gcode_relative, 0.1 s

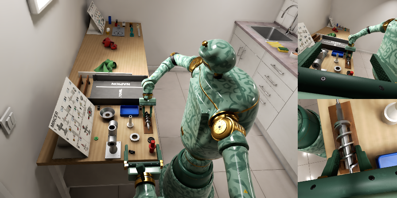R 339 -227 834, -3 53 -85, 100 5 0, 36. L 397 281 1163, 6 -100 0, -100 -6 0, 110. Base. Camera 439 743 1811, -8 -76 -65, -100 3 8

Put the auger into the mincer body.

T1 G91 G1 X2.6 Y-0.5 Z17.4 A0.0 B0.0 C0.0 S1.0
